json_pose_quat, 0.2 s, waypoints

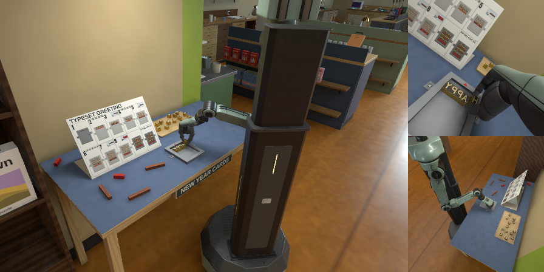R 175 386 51, -1 7 -100, 72 69 4, 10, tips 19 35 148, 22 75 150, 8 54 76, -13 52 68. Base. Camera -1082 460 835, 85 -12 -51, -11 -99 4
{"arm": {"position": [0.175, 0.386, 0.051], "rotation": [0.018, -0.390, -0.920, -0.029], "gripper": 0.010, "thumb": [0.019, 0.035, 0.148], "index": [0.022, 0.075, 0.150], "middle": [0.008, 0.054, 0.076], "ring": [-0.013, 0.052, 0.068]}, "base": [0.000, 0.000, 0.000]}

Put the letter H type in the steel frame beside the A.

{"arm": {"position": [0.174, 0.388, 0.045], "rotation": [0.026, -0.394, -0.918, -0.029], "gripper": 0.000, "thumb": [0.022, 0.048, 0.145], "index": [0.023, 0.064, 0.146], "ring": [-0.014, 0.052, 0.067]}}
